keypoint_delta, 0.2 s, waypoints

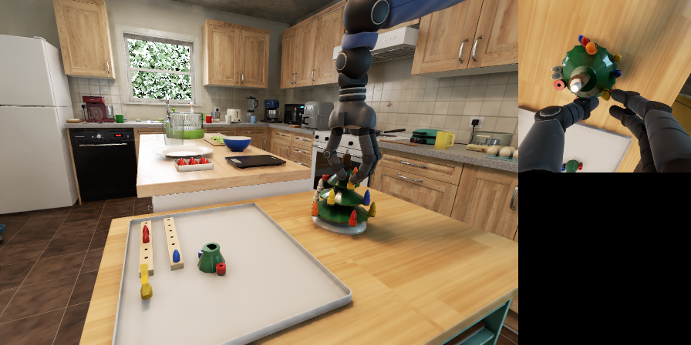R 234 155 587, 8 100 -4, 68 -8 -73, 18, tips 0 -21 176, 15 20 178, -15 19 178. Base. Camera 318, 1 26 97, 100 -3 0

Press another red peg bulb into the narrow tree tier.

R499492500504500497498501504t500500499i500501500m500500500 B500500500
